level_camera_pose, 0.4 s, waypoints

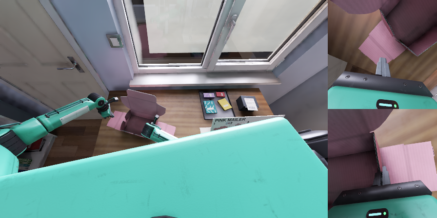R -67 846 312, 11 91 39, 96 0 -27, 2. L -377 763 381, 6 100 1, 34 -1 -94, 0. Base. Head -12 60. Camera 864, 0 87 50, 100 0 0
R483712328511591539596500473002 L406691345506600501534499406000 B500500500 E500500

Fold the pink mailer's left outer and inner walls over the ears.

R484715328511591539596500473000 L394698351502600501578499437000
